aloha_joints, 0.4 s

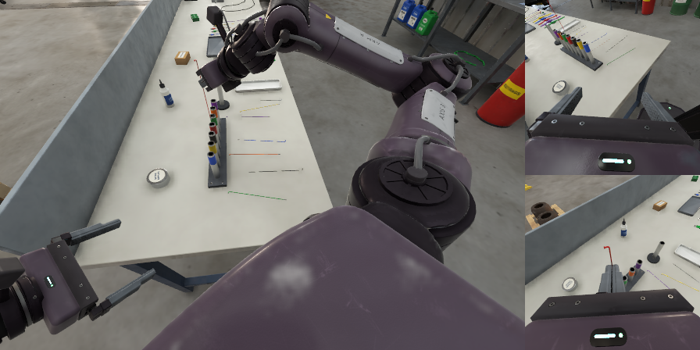R joints 78 81 -59 119 -58 -17 -67, 579 -309 268, 81 13 -57, 16 -99 0, 1. L joints 23 58 -19 138 -65 8 -128, 358 44 168, 12 -82 -56, -97 1 -23, 110. Torso joints 710. Camera 106 -53 552, 42 -42 -80, -71 -71 0
[0.409, 1.013, -0.324, 2.407, -1.132, 0.131, -2.226, 1.00, 1.367, 1.412, -1.029, 2.080, -1.018, -0.304, -1.169, 0.00, 0.710]

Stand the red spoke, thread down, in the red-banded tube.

[0.409, 1.013, -0.324, 2.408, -1.131, 0.131, -2.226, 1.00, 1.324, 1.430, -1.052, 2.086, -0.951, -0.322, -1.196, 0.00, 0.710]
